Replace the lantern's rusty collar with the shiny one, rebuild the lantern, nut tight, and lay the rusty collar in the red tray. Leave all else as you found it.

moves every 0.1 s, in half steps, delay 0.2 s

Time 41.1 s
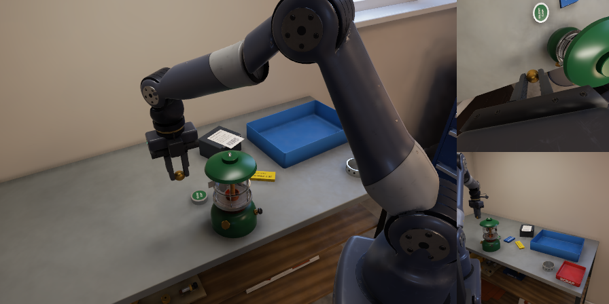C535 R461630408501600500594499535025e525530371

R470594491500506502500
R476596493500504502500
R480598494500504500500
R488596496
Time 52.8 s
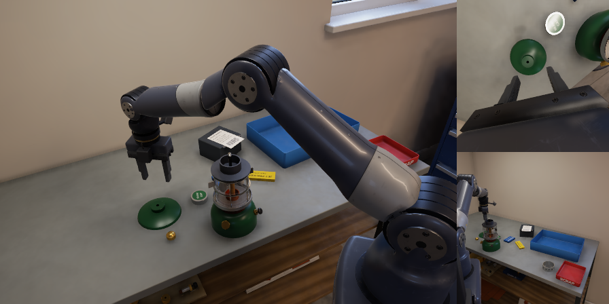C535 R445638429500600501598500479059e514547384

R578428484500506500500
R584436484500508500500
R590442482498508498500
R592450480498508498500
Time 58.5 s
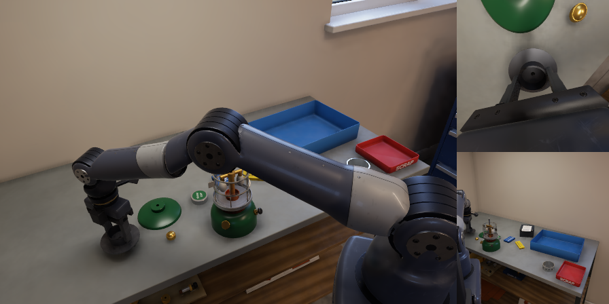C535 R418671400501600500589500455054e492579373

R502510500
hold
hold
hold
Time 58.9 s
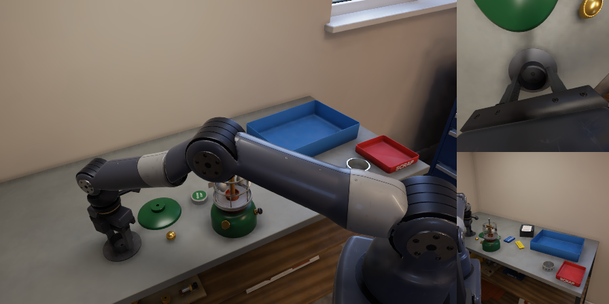C535 R418674400500600500589500455054e491581373

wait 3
R502498500500500500516
hold
hold
R502498500
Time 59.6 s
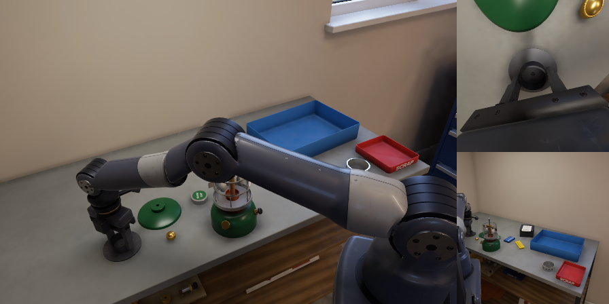C535 R418674400501600500589500455067e491581373

R502488500
R502472500
R506446500
R512420500
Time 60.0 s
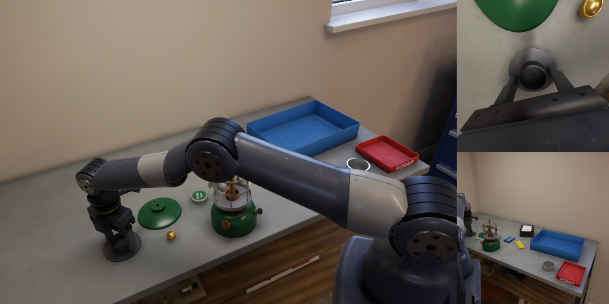C535 R418673400500600500589500455070e492580373

R524406503500502500500
R544410505
R564418508500502500460
R576428510500504500460
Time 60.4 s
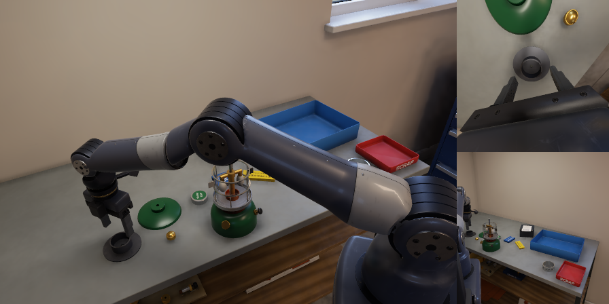C535 R421656400500600500589500454070e497563373

R584434510500504500460
R588442510500504498460
R590446512500504498500
R594450514
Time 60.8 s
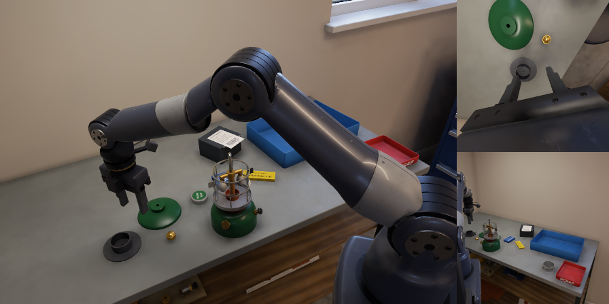C535 R438640402500600501588500452047e511543372

R592452512498504500500
R594452512
R594452512500504498500
R594452512500504498500
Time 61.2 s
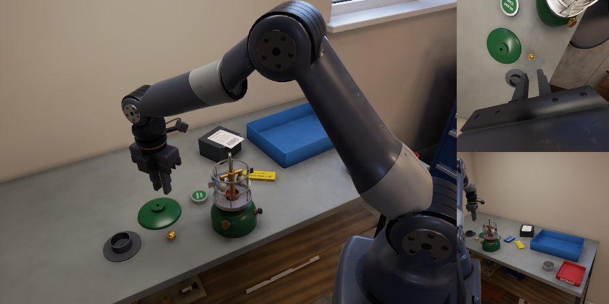C535 R457629405500600500586500449021e526529370

R594450512500504500500
R592452512500504500500
R594452512500504498500
R594454512500504498500
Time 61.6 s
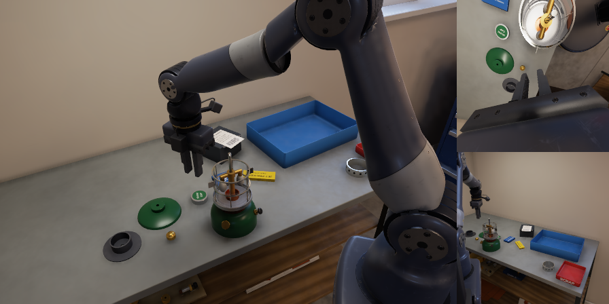C535 R478619408500600500585500447021e543519366

R590462510500504498500
R586476510500504498500
R566496508
R538514505500502500500
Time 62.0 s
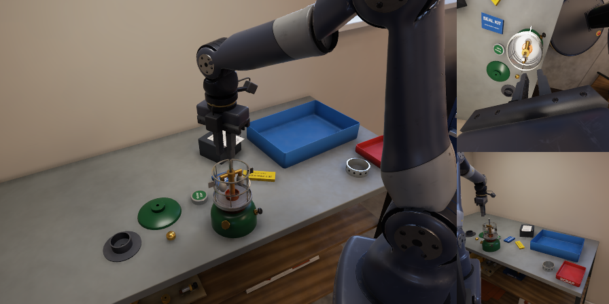C535 R500610411500600500583500444021e557513360

R514518504
R504510502
hold
hold
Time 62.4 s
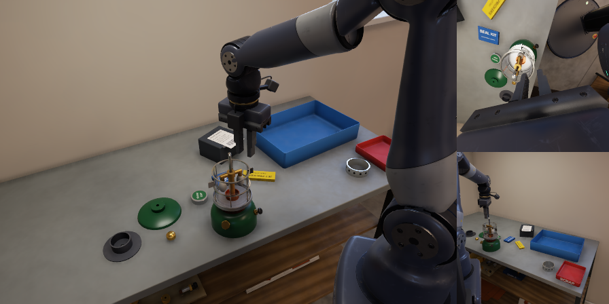C535 R505612412500600500582500443021e558513360

hold
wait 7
R500520500
R498540500
R498562500
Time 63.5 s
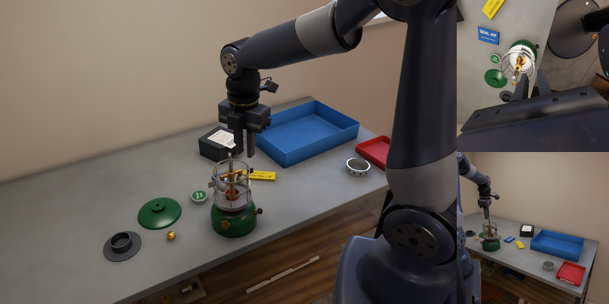C535 R505613412500600500582500443021e558513361

R498574500
R500576500
R500568500
R502546500
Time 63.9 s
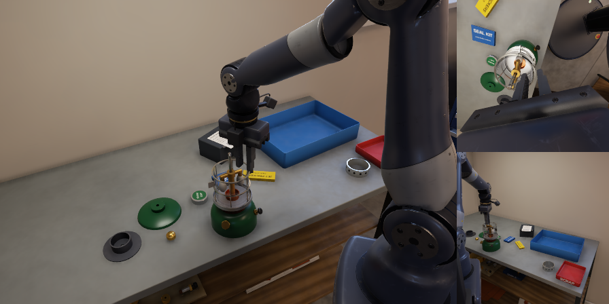C535 R504629412501600500582499443021e551516367

R502526500500500500480
R502510500
hold
R500500500
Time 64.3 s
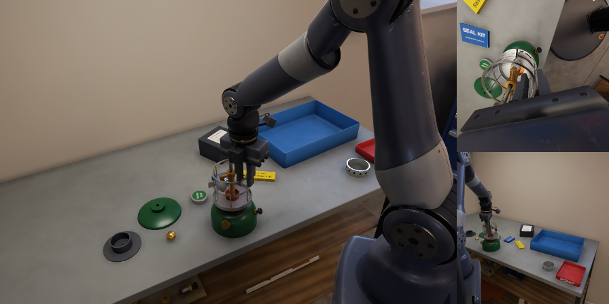C535 R504636412501600500582499443012e548518370

hold
hold
R500482500
R500464500
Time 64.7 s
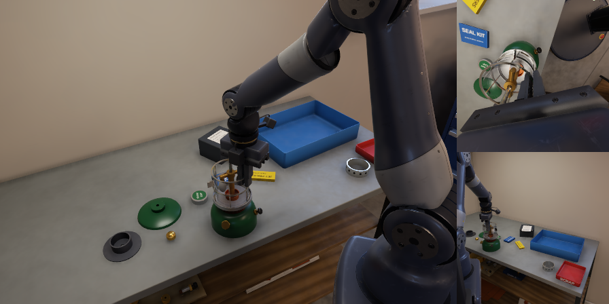C535 R504636412501600500582499443006e548518370

R502444498
R502434498
R502428500
R502430500
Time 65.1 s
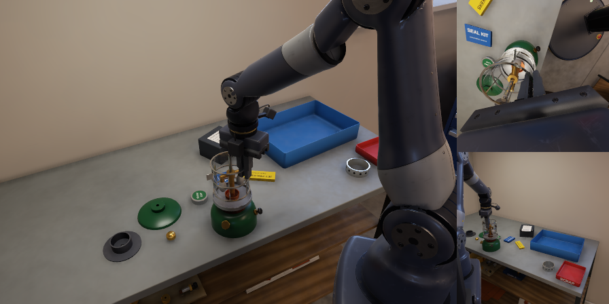C535 R504625412501600500582499443006e553515365

R500428500
R500430500
R502430500
R502430500
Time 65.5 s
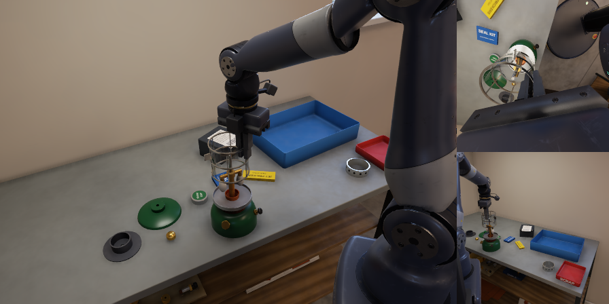C535 R504608412501600500582499443006e559513360

R498430502
R492432508
R475452527500504500500
R457472547502506500500
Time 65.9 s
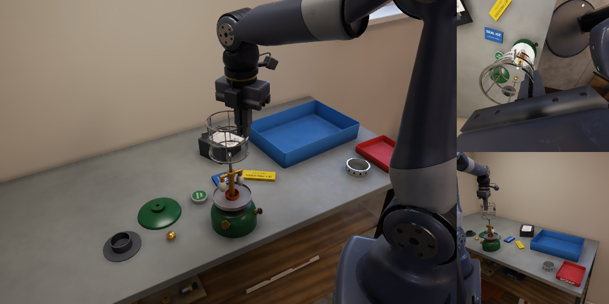C535 R503595412501600500582499443006e562512357

R444500563500508500500
R434518572500510502500
R432530574502510502500
R434536572502508502500
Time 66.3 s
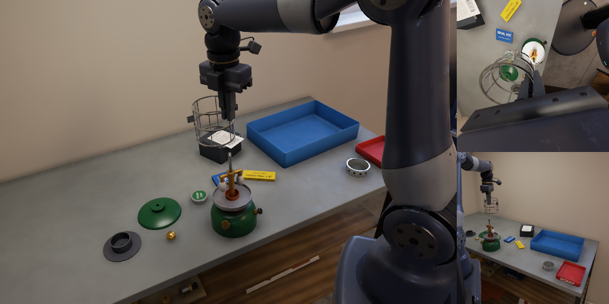C535 R492594425501600499579498438006e551516368

R436544570502508502500
R438550568500508502500
R444556563500508502500
R447562559502508502500
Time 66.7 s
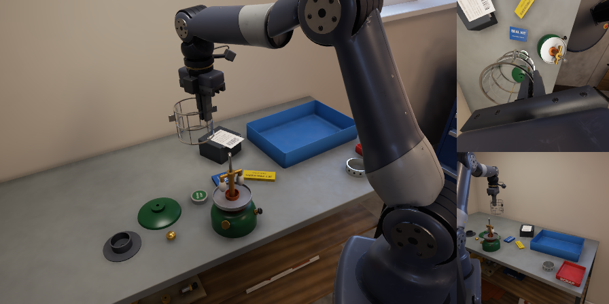C535 R476605442501600499574498433006e536528382

R451570553502508502500
R455580547502506500500
R463584541502504502500
R469590535502504502500
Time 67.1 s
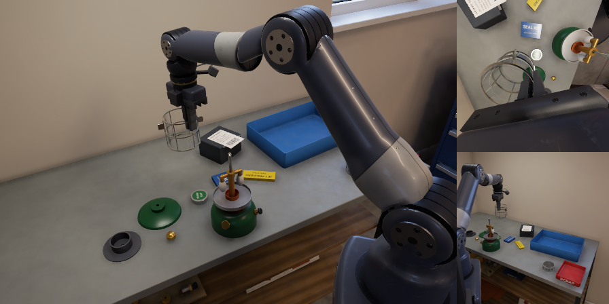C535 R466620452501600499571499429006e525543393

R477592527
R482596520500504502500
R488596514
R492594510
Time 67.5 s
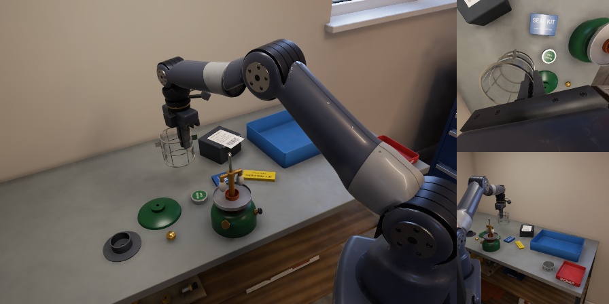C535 R460641458501600499569499428006e518558401

R496574504502500500500
R500546500
R500528498
R500518500
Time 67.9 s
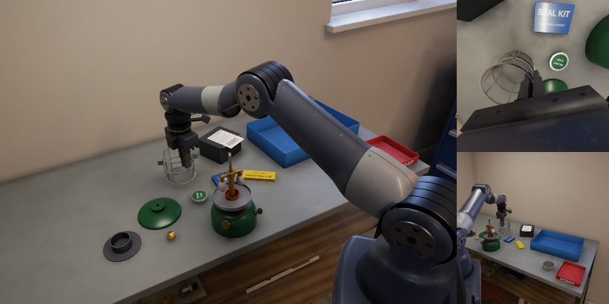C535 R459658459501600500569499427006e515568404

R500506500
hold
hold
hold
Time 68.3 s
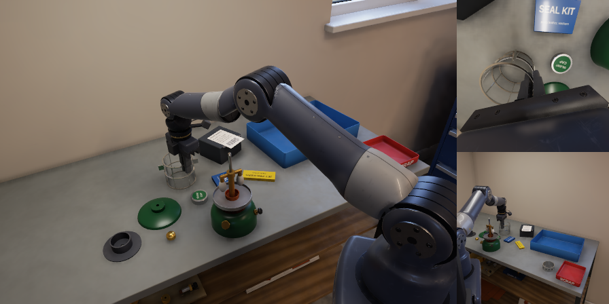C535 R459660459501600500569499427006e515569404

hold
hold
hold
R502498500500500500515
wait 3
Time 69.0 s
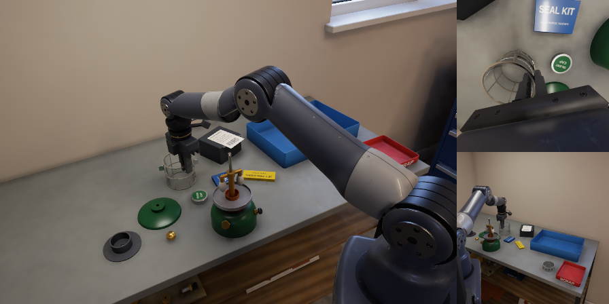C535 R459660460501600500569499427020e515569404

R502488498
R502472498
R502446498
R504418496
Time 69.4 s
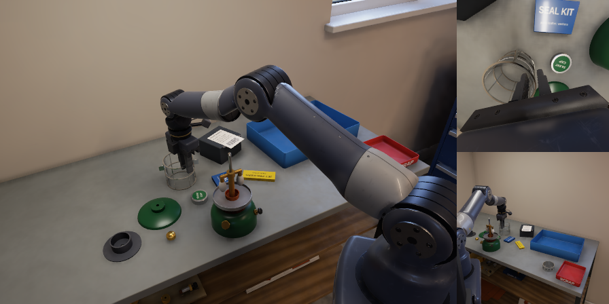C535 R459658460501600500569499427021e515568404

R512402488500502502500
R523402473500506500500
R537408457500510500500
R545420447500512500500
